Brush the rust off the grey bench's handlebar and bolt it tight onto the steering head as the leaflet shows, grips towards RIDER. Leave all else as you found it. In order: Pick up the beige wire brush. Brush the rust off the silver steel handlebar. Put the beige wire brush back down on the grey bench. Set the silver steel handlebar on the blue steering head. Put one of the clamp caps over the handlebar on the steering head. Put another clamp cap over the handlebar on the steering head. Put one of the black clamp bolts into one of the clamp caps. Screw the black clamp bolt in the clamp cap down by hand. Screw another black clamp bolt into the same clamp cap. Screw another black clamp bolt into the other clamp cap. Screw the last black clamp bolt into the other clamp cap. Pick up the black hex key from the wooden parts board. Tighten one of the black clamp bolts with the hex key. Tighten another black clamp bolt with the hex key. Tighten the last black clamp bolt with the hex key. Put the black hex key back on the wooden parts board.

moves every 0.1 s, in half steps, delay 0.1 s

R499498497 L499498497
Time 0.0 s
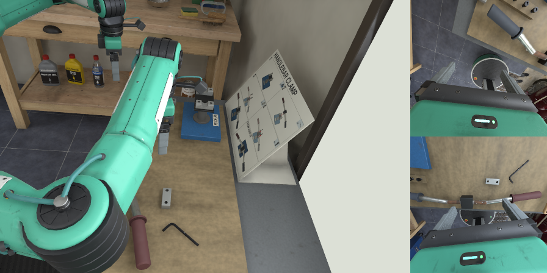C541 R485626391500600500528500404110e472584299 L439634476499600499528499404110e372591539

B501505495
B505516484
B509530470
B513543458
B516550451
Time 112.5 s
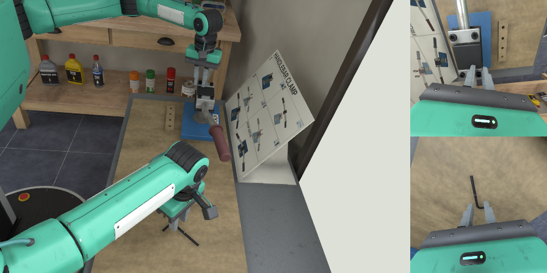C541 R504663354500600500437500422025e440603286 L512637476499600500403499525017e441592536

L488500515
L483498483
L483498462
L493498466
L505496485
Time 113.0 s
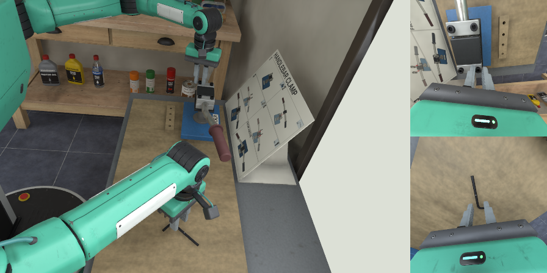C541 R504664354500600500437500422025e440603286 L511638475500600500403500525016e441591536

L513498517
L511498540
L502498537
L490500516
L481498483
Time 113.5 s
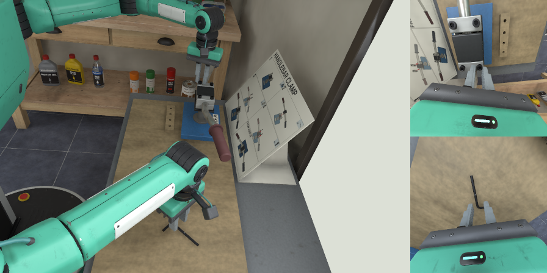C541 R504663354500600500437500422025e440603286 L512638480500600500403500525015e440592538

L484498461
L494498464e517492476
L505496485e513496481
L512496519e504502495
L511500540e495504507
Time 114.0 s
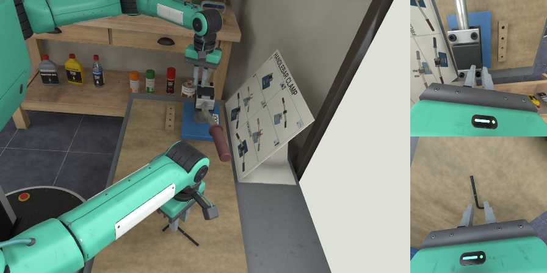C541 R504663354500600500437500422025e440603286 L511637474500600500403500525017e441591535

L503500539
L490500518
L481498483
L482496460
L492496463
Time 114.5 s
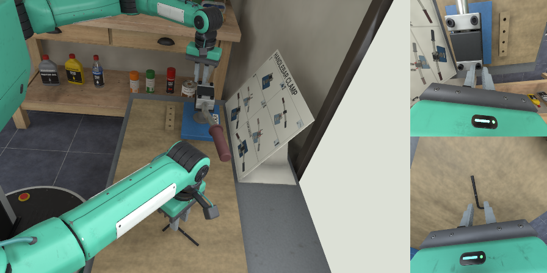C541 R505664354500600500437500422025e440603286 L511638477500600500403500524016e440591537

L506496483
L512498513
L512500532
L510500531
hold
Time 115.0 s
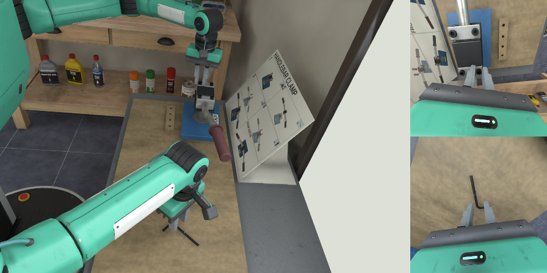C541 R504663354500600500437500422025e440603286 L512637477499600500403499525017e441592536

hold
hold
L495498509
L488498511
L483498488
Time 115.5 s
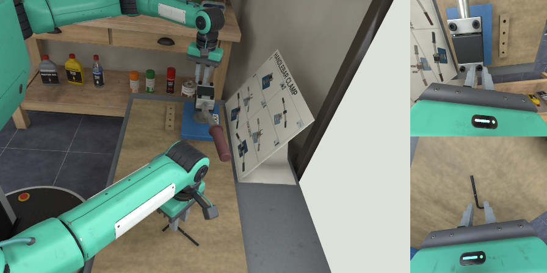C541 R504664354500600500437500422025e440603286 L512638479499600500403499525015e440592538

L483498464e508496488
L493498466e516496478
L506498483e513500481
L514498515e505500493
L511498540
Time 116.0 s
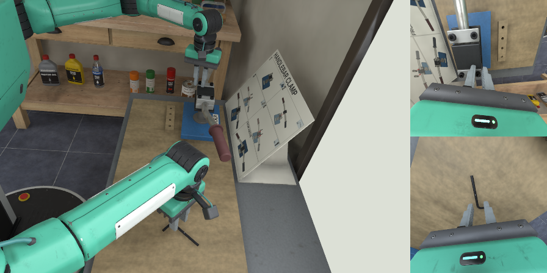C541 R504663354500600500437500422025e440603286 L511638474499600500403499525017e441591535

L503498539
L490500518
L481500483
L482496460
L492496463
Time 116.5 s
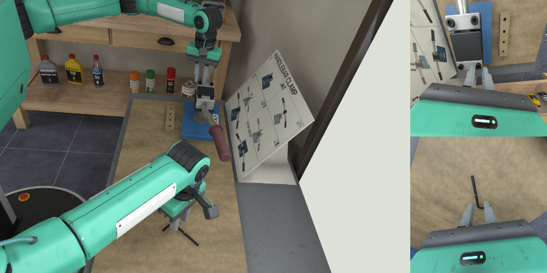C541 R505664354500600500437500422025e440603286 L511638477501600500403500524016e440591537

L506496483
L513498511
L512500532
L511500529
hold
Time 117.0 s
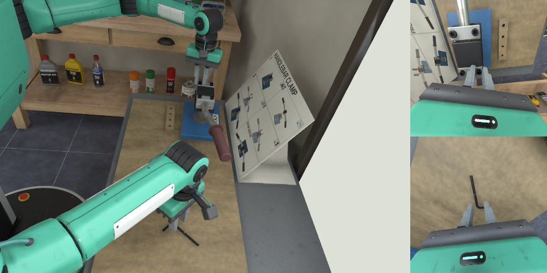C541 R504663354500600500437500422025e440603286 L512637477499600500403499525016e441592536

hold
hold
R502518505 L499492502501500496503
R507534509500502500500 L495486502
R504532508 L493470502
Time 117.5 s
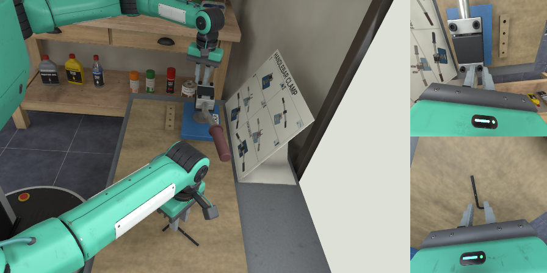C541 R505666355500600500437500422025e441605287 L513637478500600501403500525020e440591537

R499520504 L494454500e502478494
R496516501 L494444500e500472494
R496516499 L496448499e503478491
R498510499 L498470499e503488492
hold
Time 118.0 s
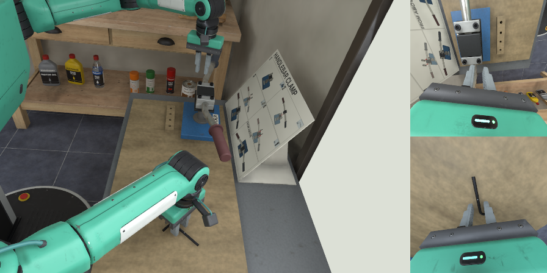C541 R505672356500600500437500423025e441606287 L512625478501600500403500525020e440585536

hold
R498504499498500499475
hold
hold
hold
